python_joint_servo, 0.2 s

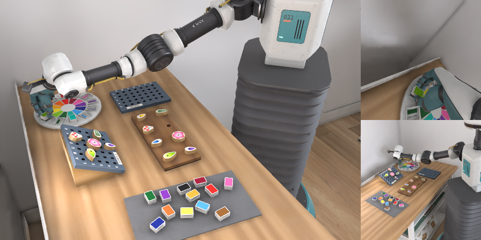R joints 52 47 34 -5 -79 75, 402 -766 40, 0 1 -100, -32 -95 0, 18, tips 14 30 124, 24 64 125, 6 63 126, -10 43 56, -22 42 51. Torso joints 274. Base. Camera 1206 -78 703, -78 -21 -58, -26 96 1
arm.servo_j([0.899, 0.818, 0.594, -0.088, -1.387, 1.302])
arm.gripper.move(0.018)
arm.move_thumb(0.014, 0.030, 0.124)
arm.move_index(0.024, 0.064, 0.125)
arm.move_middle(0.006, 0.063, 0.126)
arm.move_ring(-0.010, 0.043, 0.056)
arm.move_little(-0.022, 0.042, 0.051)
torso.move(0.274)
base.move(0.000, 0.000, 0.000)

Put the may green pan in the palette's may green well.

arm.servo_j([0.893, 0.819, 0.604, -0.084, -1.393, 1.303])
arm.gripper.move(0.003)
arm.move_thumb(0.014, 0.038, 0.122)
arm.move_index(0.023, 0.060, 0.124)
arm.move_middle(0.006, 0.059, 0.124)
arm.move_ring(-0.010, 0.044, 0.056)
arm.move_little(-0.021, 0.042, 0.051)
